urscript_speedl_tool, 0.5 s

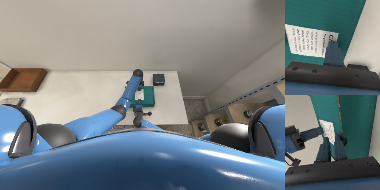R -28 772 331, 0 47 88, 0 88 -47, 14. L -33 781 461, 0 100 1, 0 -1 100, 0. Base. Head 0 63. Camera 897, 0 89 46, 100 0 0

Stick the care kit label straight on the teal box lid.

speedl(in_tool([0.004, 0.007, -0.021, -0.05, -0.15, -0.09]), a=5) # right
rq_move(224) # right
speedl(in_tool([0.000, 0.000, 0.000, 0.00, 0.00, 0.00]), a=5) # left
rq_move(243) # left
set_base([0.000, 0.000, 0.000])
set_head([0.00, 0.00])
